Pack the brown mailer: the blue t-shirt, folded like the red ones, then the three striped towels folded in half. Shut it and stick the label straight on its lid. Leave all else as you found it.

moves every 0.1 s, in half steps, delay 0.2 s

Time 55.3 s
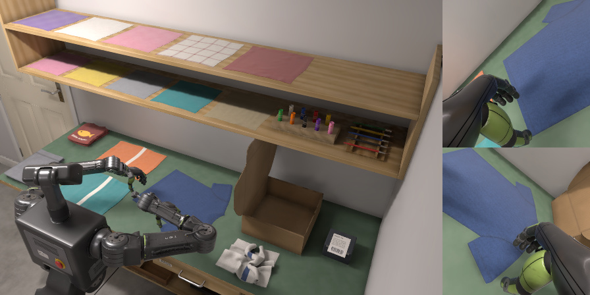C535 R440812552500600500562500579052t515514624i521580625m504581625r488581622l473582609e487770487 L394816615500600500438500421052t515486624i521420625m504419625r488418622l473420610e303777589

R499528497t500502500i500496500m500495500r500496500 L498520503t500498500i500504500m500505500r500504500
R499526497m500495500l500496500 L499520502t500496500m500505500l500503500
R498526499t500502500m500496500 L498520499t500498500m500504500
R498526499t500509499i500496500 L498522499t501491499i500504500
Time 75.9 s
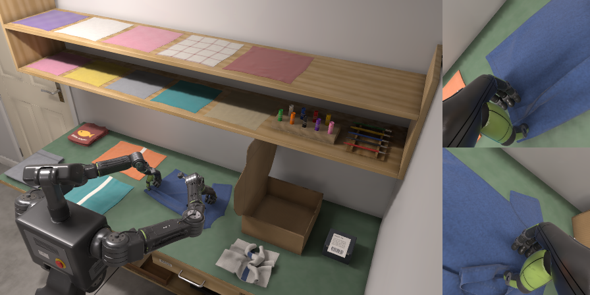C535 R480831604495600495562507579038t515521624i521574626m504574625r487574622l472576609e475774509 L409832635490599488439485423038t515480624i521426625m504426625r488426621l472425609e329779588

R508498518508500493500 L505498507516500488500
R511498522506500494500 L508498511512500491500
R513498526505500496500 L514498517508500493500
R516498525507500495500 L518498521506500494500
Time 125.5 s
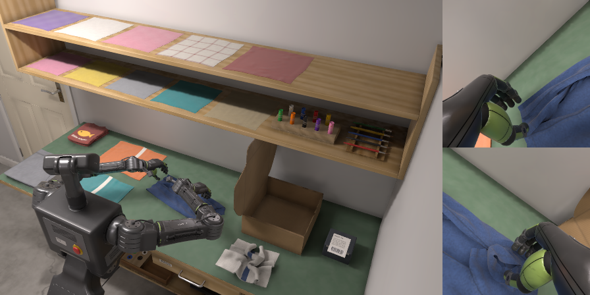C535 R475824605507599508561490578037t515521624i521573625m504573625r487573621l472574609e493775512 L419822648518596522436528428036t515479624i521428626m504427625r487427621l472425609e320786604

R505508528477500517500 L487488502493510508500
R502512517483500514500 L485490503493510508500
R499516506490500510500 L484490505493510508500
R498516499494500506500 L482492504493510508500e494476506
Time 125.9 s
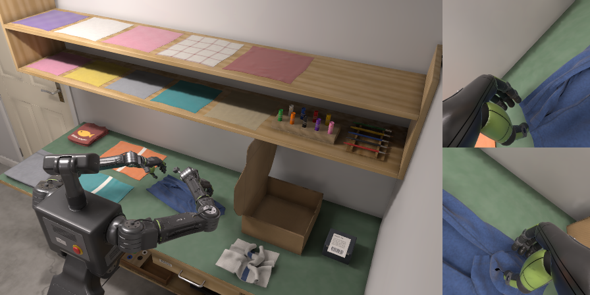C535 R476826610494599492561510578037t515521624i521573625m504573625r487573621l472574609e489774520 L416820649514598516429521432036t515479624i521428626m504427625r487427621l472425609e318781605

R498514495 L484490505493508508500
R496508491 L483490506493508508500
R492502486 L484492505493510508500
R487496479 L483494506493510508500
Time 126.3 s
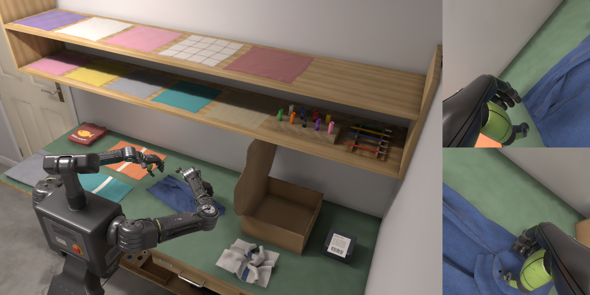C535 R475829609491599489561514578037t515521624i521573625m504573625r487573621l472574609e489776520 L412819650509599510424513436036t515479624i521428626m504427625r487427621l472425609e317777606

R482496471 L482492504493510508500
R477498467e510498483 L482492504493510508500
R474498465e510498483 L484492505494510506500
R473498467e507498488 L484492505494510506500
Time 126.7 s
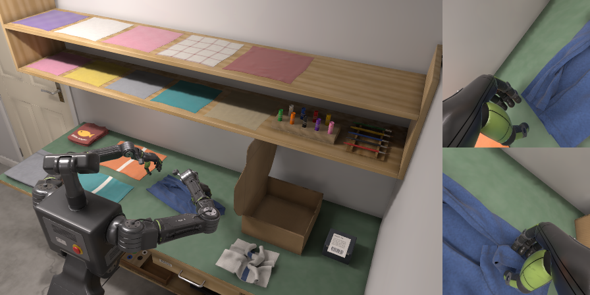C535 R471829604491599489561514578037t515521624i521573625m504573625r487573621l472574609e490776517 L408818651504600504419505442036t515479624i521428626m504427625r487427621l472425609e317774607

R469500469498500499500 L482490504494510506500
R472498473 L482490504498512503500
R472496476 L483492502500512500500
R469490478505500496500 L483492502500514500500
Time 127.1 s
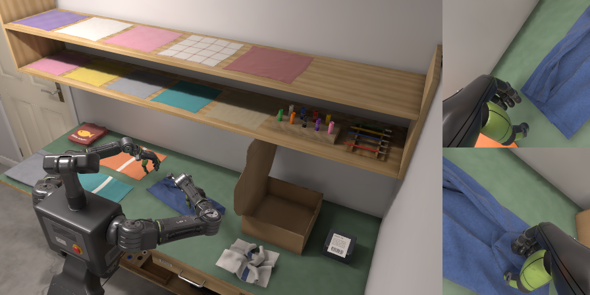C535 R465829597492599489561514578037t515521624i521573625m504573625r487573621l472574609e492776514 L405816652500600500414500448036t515479624i521428626m504427625r487427621l472425609e316773607

R468484480511500492500 L481492501500514500500
R466478483512500491500 L480492503500514500500
R466472488512500491500 L481492501500514500500
R467470498508502493500 L483492502500514500500
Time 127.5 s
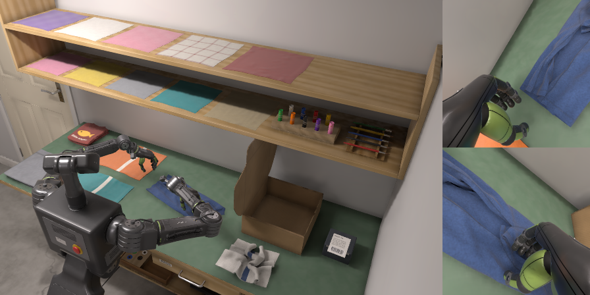C535 R459826593496600495562506578037t515521624i521573625m504573625r487573621l472574609e492776513 L401815652500600500409500458036t515479624i521428626m504427625r487427621l472425609e313773606

R471472507505506496500 L482492504500514500500
R473474512504508497500 L480492503500514500500
R472474514501508498500 L480492503500514500500
R472474514500510500500 L480494503500514500500
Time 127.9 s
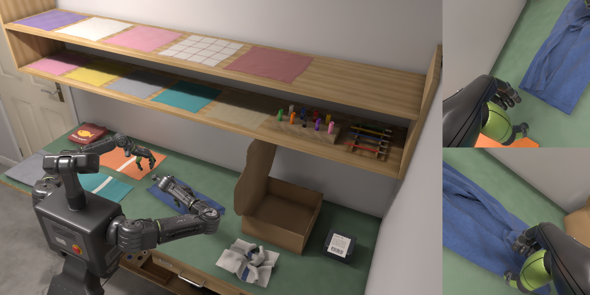C535 R452821595500600500565500576037t515521624i521573625m504573625r487573621l472574609e490776518 L397814653500600500405500468036t515479624i521428626m504427625r487427621l472425609e312772606

R471476516500510500500e479488538 L481492501500514500500
R471476516500510500500 L481492501500512500500
R468476517500510500500 L480492503500512500500
R471478516500508500500 L483494502500512500500
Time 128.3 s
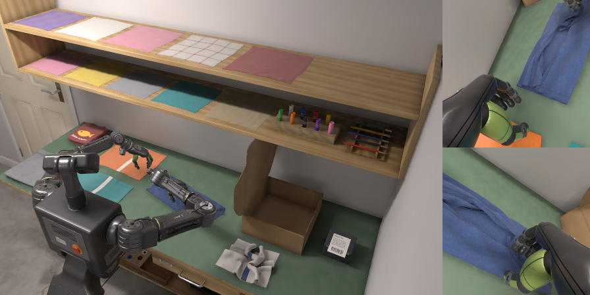C535 R446816598500600500570500571037t515521624i521573625m504573625r487573621l472574609e485773526 L393813654500600500403500477036t515479624i521428626m504427625r487427621l472425609e310773606

R476484514500506500500 L486494501500512500500
R483488511500506500500 L490494501502508501500
R488490505 L494496499502504501500
L497496496500502500500
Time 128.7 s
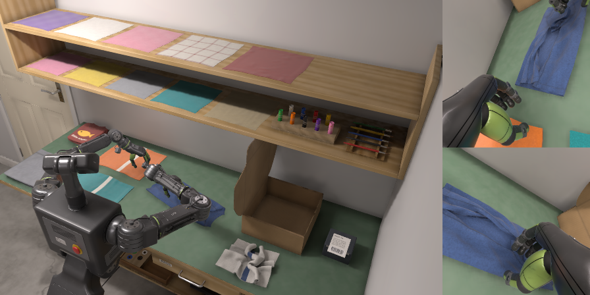C535 R440812602500600500574500567037t515521624i521573625m504573625r487573621l472574609e480773533 L389812655500600500401500485036t515479624i521428626m504427625r487427621l472425609e309772606

hold
R501498498
hold
hold
hold
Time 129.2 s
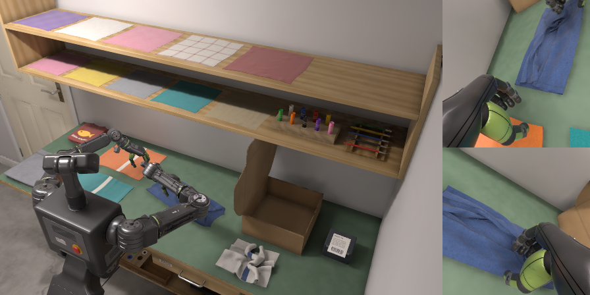C535 R440812602500600500574500567037t515521624i521573625m504573625r487573621l472574609e479772534 L389812655500600500401500486036t515479624i521428626m504427625r487427621l472425609e309772606

R502498497
L502498497
R502498497
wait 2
B500501499
B502506491
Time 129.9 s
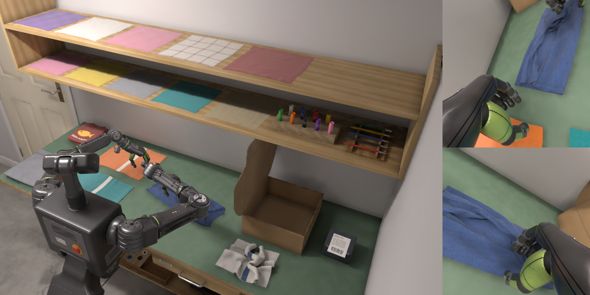C535 R440812602500600500574500567037t515521624i521573625m504573625r487573621l472574609e479772533 L389812655500600500401500486036t515479624i521428626m504427625r487427621l472425609e309772606

B505516475
B508527458
B511535445
B514541437
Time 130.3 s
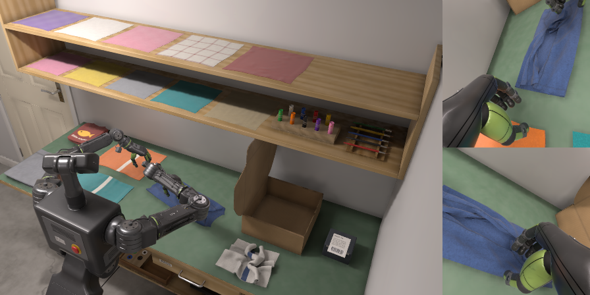C535 R443812601500600500577500563037t515521624i521573625m504573625r487573621l472574609e477772530 L395812656500600500400500491036t515479624i521428626m504427625r487427621l472425609e313773614

B515543434
B514541436
B512536444
L502494492 B509528456
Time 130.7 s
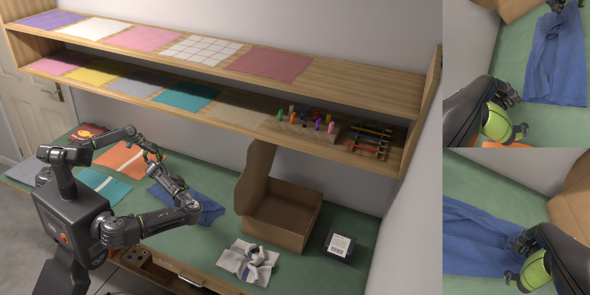C535 R448812600500600500588500548037t515521624i521573625m504573625r487573621l472574609e469772523 L411812663500600500401500510036t515479624i521428626m504427625r487427621l472425609e324773637

B506517471
B502507488
hold
hold
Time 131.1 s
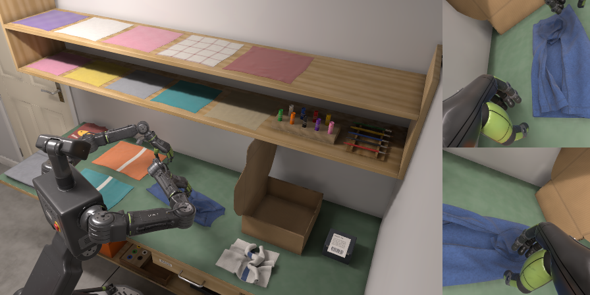C535 R452812598500600500593500537037t515521624i521573625m504573625r487573621l472574609e465772519 L423812665500600500402500522036t515479624i521428626m504427625r487427621l472425609e331772647

hold
hold
hold
hold
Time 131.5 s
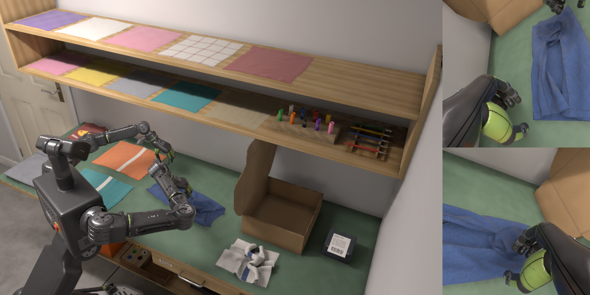C535 R452812597500600500593500537037t515521624i521573625m504573625r487573621l472574609e465772520 L422812664500600500402500521036t515479624i521428626m504427625r487427621l472425609e330772646

hold
Rl500501500
R500498491500496500500 L497498494500502500500
R500496484500492500500t500498500i500502500m500502500r500502500l500502500 L495500488500506500500
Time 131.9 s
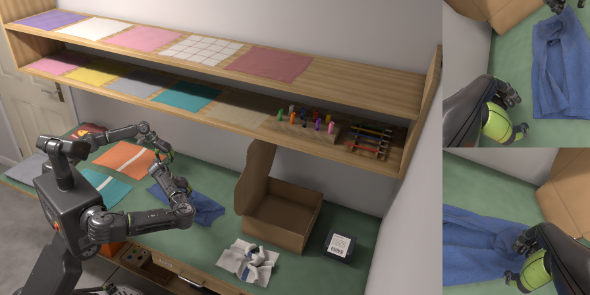C535 R452812598500600500593500537037t515521624i521573625m504573625r487573621l472574609e465772520 L422812665500600500402500521036t515479624i521428626m504427625r487427621l472425609e330772647

R500494470500486500500 L495502481499512497500
R501492457500480500500t500497500i500504500m500504500r500504500l500503500 L492506473499516497500t500501500i500499499r500499500l500499500
R502492446502474501500 L491510467499520497500
R502492439501470503500t500496500i500504500m500504500r500504500l500504500 L491514463499522497500i500499500m500499500
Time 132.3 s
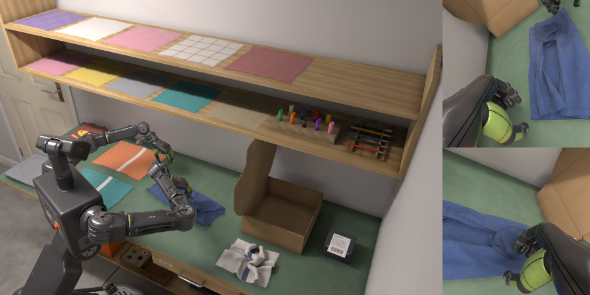C535 R452811594500600500590500545040t515519624i521574625m504574625r487575621l472576609e467772513 L421813662501600499404501528036t515479624i521428626m504427625r487427621l472425609e329774646

R503492437499468502500 L492520466497524496500
R502492439500468500500t500496500i500503500m500503500r500504500l500504500 L492524468497524496500t500501500i500499500r500499500l500499500
R501490441500468500500m500502500 L494528469499524497500m500499500
R500490438499468502500t500496500i500504500m500504500r500504500l500504500 L496530470499524497500
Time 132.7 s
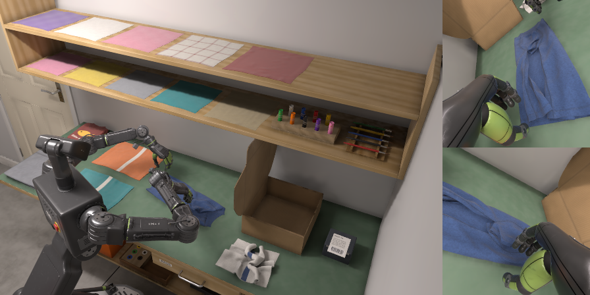C535 R453810581500600500577500563047t515516624i521578625m504578625r487579621l472580609e471771495 L420817655503600498410504543038t515480624i521427626m504426625r487426621l472424609e328777646

R502490439499468502500i500503500m500503500 L497532473499518497500
R501490441500470500500t500496500i500504500m500504500r500503500l501504500 L497534477499510497500
R501492445500472500500m500502500 L499536481
R500494454499476502500m500502500r500502500 L500534484
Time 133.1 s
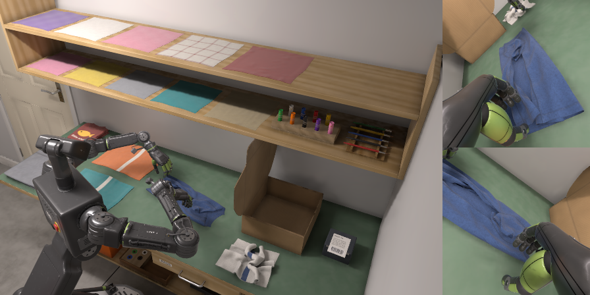C535 R453808568500600500560500580055t515512624i521582625m504582625r487583621l472585609e470769476 L419824649505600497418505556040t515480624i521426625m504426625r487425621l472423609e329782644

R500494468499484502500 L499526490
R499496481499490502500 L500516496
R499498490 L499508497
R499498497500498500500
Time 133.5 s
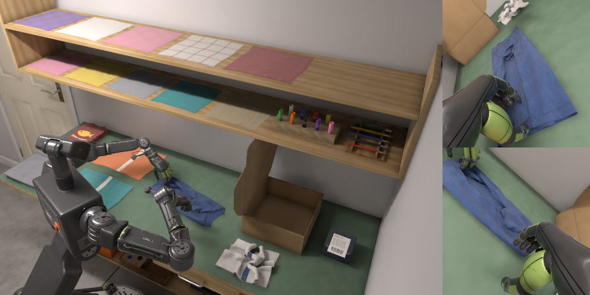C535 R454807560500600500547500588059t515510624i521584625m504584625r487585621l473587609e468767465 L420831647505600497418506557040t515480624i521426625m504426625r487425621l472423609e328785643

hold
hold
hold
hold
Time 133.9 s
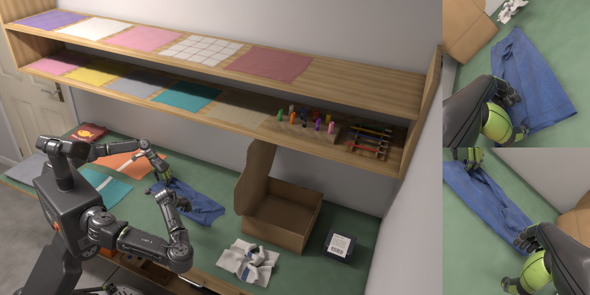C535 R454807559500600500545500589059t515510624i521584625m504584625r487585621l473587609e468766464 L420832646505600497418506557040t515480624i521426625m504426625r487425621l472423609e328785643

hold
R497498501 L497496501
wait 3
L498502499
L498504499
L498508499
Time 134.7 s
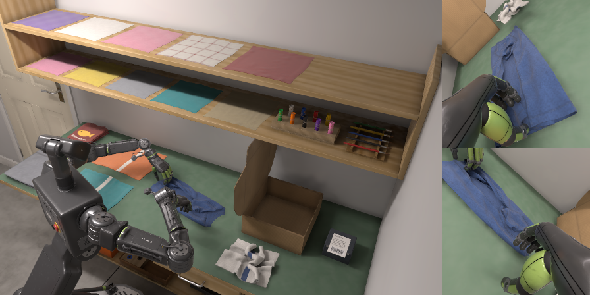C535 R454807559500600500545500589059t515510624i521584625m504584625r487585621l473587609e468767464 L419832647505600497418506557040t515480624i521426625m504426625r487425621l472423609e328785643

L498512499
L497516501e503500499
L497514501
L497510501
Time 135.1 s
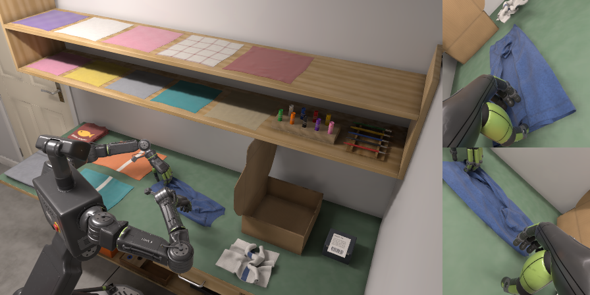C535 R454807559500600500545500589059t515510624i521584625m504584625r487585621l473587609e468766464 L419834647505600497418506557040t515480624i521426625m504426625r487425621l472423609e328786643

L498508499
hold
Li500499500r500503500l500503500
L498506499t500494500i500502500m500502500r500505500l500505500
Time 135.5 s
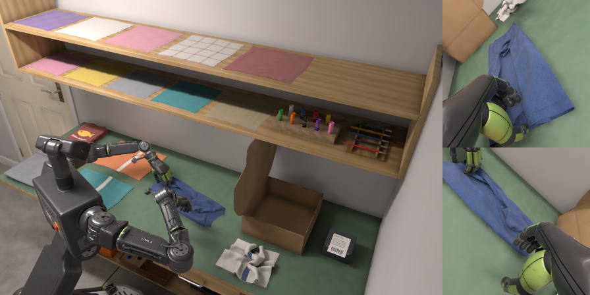C535 R454807559500600500545500589059t515510624i521584625m504584625r487585621l473587609e468766464 L419836647505600497418506557040t515480624i521426625m504426625r487425621l472423609e329786643

L499506497t501487498i499506499m500503499
L500506496t501483497i499509499m500504499
L503506495t501483496m500504499r500502500l500502500
L502502497t501489497i500507499m500505499r500503500l500503500
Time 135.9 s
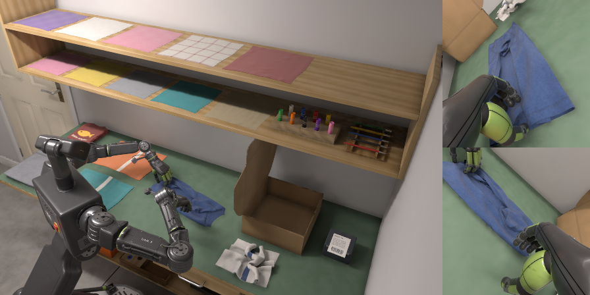C535 R454807559500600500545500589059t515510624i521584625m504584625r487585621l473587609e468766464 L419836647505600497418506557032t515476624i521429625m504428625r487430621l472428609e329786643

L499502497t501493499i500506499m500504500r500504500l501504500
L499502497i500506499m500504500r500504500l501504500
L499502497t500496499r500503500l500503500
L499502497t500496499i500505499m500504500r500503500l500504500
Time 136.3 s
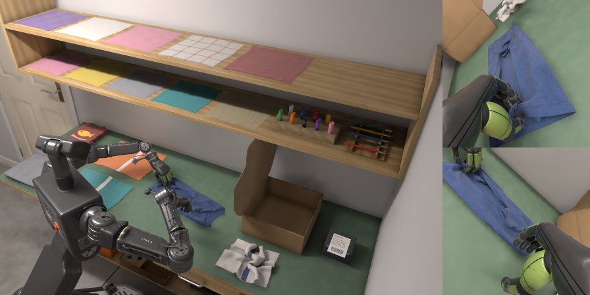C535 R454807559500600500545500589059t515510624i521584625m504584625r487585621l473587609e468766464 L420836646505600497418506557013t516462621i521435624m504433624r487433621l472431609e329786643

L499502497t500495499i500505499r500503500
L501502498m500503500r500503500
Lt501495499i500505499m500503500r500503500l500502500
L498502499m500503500l500502500
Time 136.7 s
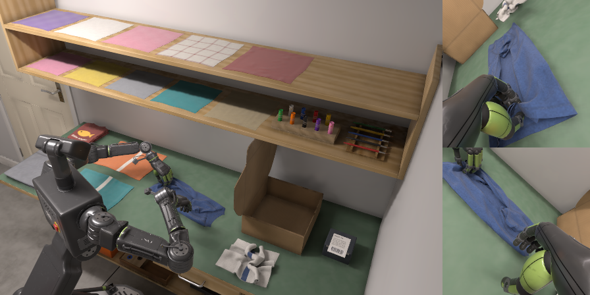C535 R454807559500600500545500589059t515510624i521584625m504584625r487585621l473587609e468766464 L421836646505600497418506557007t516460621i521438624m504436624r487437621l472436609e330786643

Lt501495498i500505499m500503500r500502500l500502500
Lt501494498m500503500r500502500l500502500
Li500505499
Lm500503499
Lr500501500l500501500
Lt501495498
L496496500498500499500t501500500i500501500m500499500r500497500l500497501
L492490502497500496500t500512502i500492501m500492501r500490500l500489501
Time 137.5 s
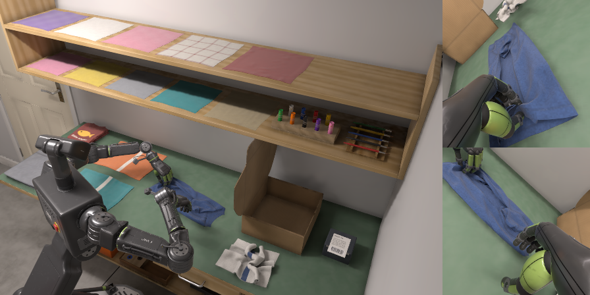C535 R454807559500600500545500589059t515510624i521584625m504584625r487585621l473587609e468766464 L421836646505600497418506557005t516459621i521440624m504439624r487441622l472439609e330786643

L491490504496500495500t499521503i500486501m500487501r500485500l499485500
L494494503496500495500t499521503i500486501m500488501r500487500l500487500
L494496503496500495500t499513502r500491500l500492499
L494496503498500495500t500505500r500496500
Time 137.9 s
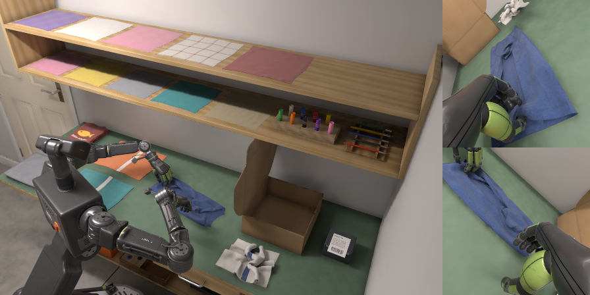C535 R454807559500600500545500589059t515510624i521584625m504584625r487585621l473587609e468766464 L420835646508599494418510557034t515477624i521428625m504428625r487428622l472426610e328787643

L492496502498500495500
L493496501496500495500
L494496503496500495500
L494496503496500495500
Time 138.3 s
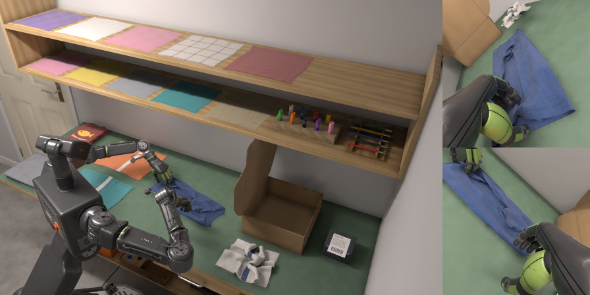C535 R454807559500600500545500589059t515510624i521584625m504584625r487585621l473587609e468766464 L419834647512599492419515557042t515481624i521425625m504425625r487424622l472422609e326788643

L495500502
L497504501
L498504499
L499504497
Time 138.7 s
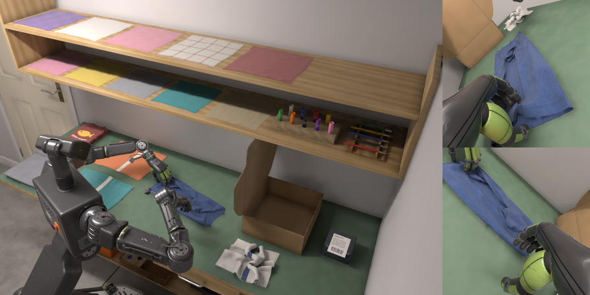C535 R454807559500600500545500589059t515510624i521584625m504584625r487585621l473587609e468766464 L419835648514598490419517557042t515482624i521425625m504425625r487424622l472422609e325788642

L498504499
hold
L499504497
hold
Lt500500501
hold
Lr500503500l501503500
L499504497t500493499i500503500m500501500r500506500l501506500
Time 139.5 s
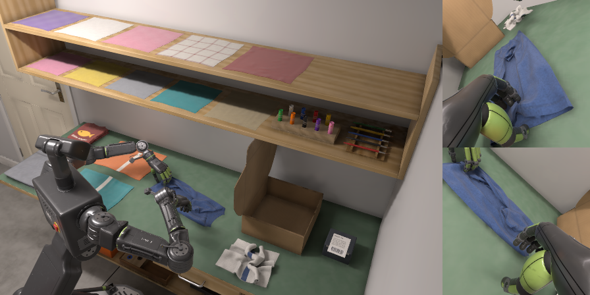C535 R454807559500600500545500589059t515510624i521584625m504584625r487585621l473587609e468766464 L419835648514599490419517557042t515482625i521425625m504425625r487424622l472422609e326788642

Lt501487498i499506499m500503500
L500504496499500497500t501481496i499509498m500505499r500504500l500504500
L503502495t501484496i500509498m500505499r500503500l500503500
L502498497t501489497i500507499m500505499r500504500l500504500
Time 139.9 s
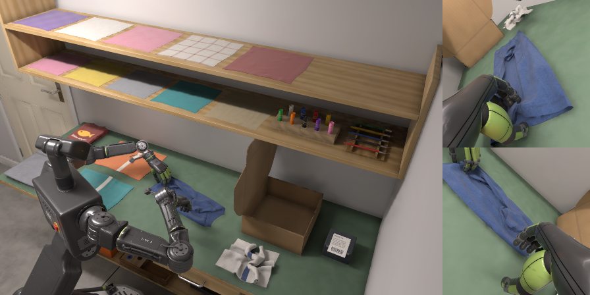C535 R454807559500600500545500589059t515510624i521584625m504584625r487585621l473587609e468766464 L419836647514598490419517557027t516471623i521430624m504428625r487430622l473428609e326789642

L502498497498500499500t500495499m500504500r500504500l500504500
Lt500499500i500503500r500504500l500504500
L500498496t500500501m500502500r500503500l500503500
L502498497499500497500t500502501m500502500r500503500l500503500
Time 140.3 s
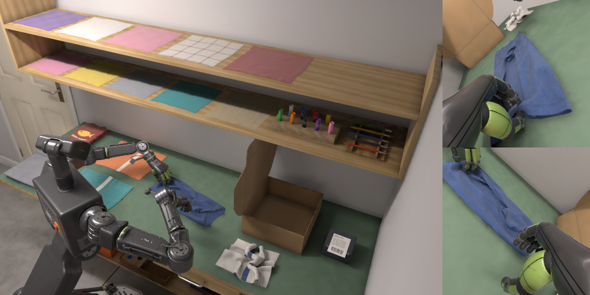C535 R454807559500600500545500589059t515510624i521584625m504584625r487585621l473587609e468766464 L420836647515598489419518556012t516462621i521436624m504433624r487434622l473432609e326789642

hold
L501498498m500502500r500502500l500502500
L502498497t500499500i500501500
Lt500493499i500504500m500503500l500501500
